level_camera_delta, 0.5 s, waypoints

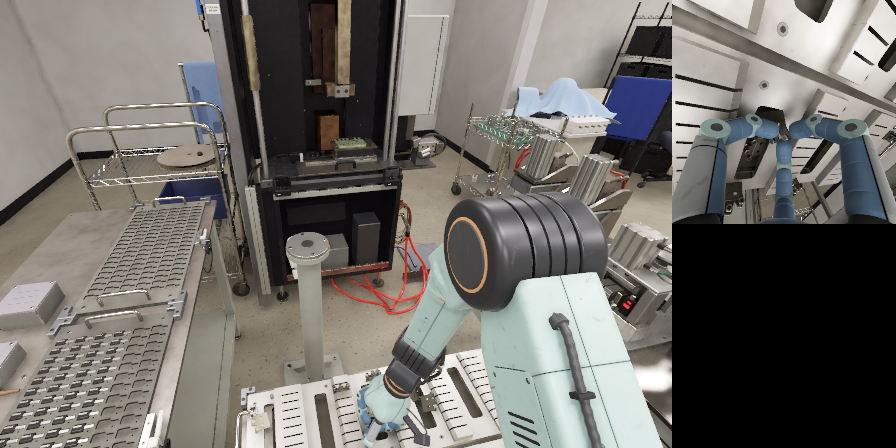R 72 742 343, -30 95 -9, -95 -31 -6, 13, tips 0 -15 133, 13 7 132, -12 7 132. Base. Camera 1550, 0 54 84, 100 0 0

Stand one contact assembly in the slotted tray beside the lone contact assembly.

R500500500500500500490t500507500i497498500m503498500
